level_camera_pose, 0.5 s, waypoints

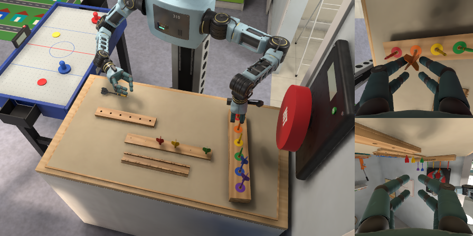R -238 1021 908, 65 19 -74, 75 0 66, 15, tips 18 -16 131, 19 16 131, -19 16 131, -19 -16 131. L 256 987 718, 11 99 8, -19 10 -98, 20, tips 19 18 131, 19 -18 131, -19 -18 131, -19 18 131. Base. Camera 1142, 0 81 58, 100 0 0
R441755477565519426575500566015t500500500i500500500m500500500r500500500 L564747430511599508481510402020t500500500i500500500m500500500r500500500 B500500500

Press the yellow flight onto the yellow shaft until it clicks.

L558737427510599507499507400020i500499500m500501500r500501500
